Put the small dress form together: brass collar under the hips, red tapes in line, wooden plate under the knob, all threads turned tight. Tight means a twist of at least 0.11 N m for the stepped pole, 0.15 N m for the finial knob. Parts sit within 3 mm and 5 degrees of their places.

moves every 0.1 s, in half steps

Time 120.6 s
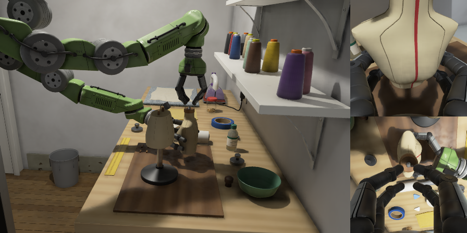C519 R516568491500600498403501524016t518484646i518516647m482516647r482484647e452528455 L515604486585528455453499412086t519553646i518451646m482455646r482546647e390558513

R511496486503620497500
R510498482501622498500
R507496479500620497500
R501498480500620497500
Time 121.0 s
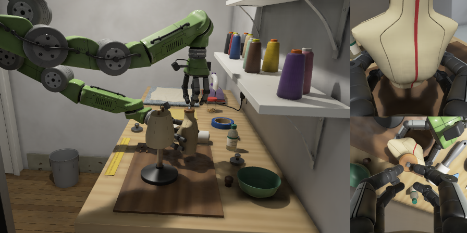C519 R519568488500600498457502590016t518484646i518516647m482516647r482484647e454528453 L515604486585528454453499412086t519553646i518451646m482455646r482546647e390558513

R497498479503620497500
R492498478503620497500
R489498478501620498500
R487498481501620498500
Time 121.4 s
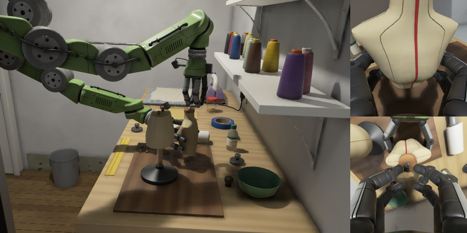C519 R519568484501600499551501586016t518484646i518516647m482516647r482484647e454532451 L515604486585528454453499412086t519553646i518451646m482455646r482546647e390558513

R481498485501620498500
R479498488501620498500
R476498491501618498500t500498500i500502500m500502500r500498500
R481498495501590498500t500492500i500507500m500508500r500492500
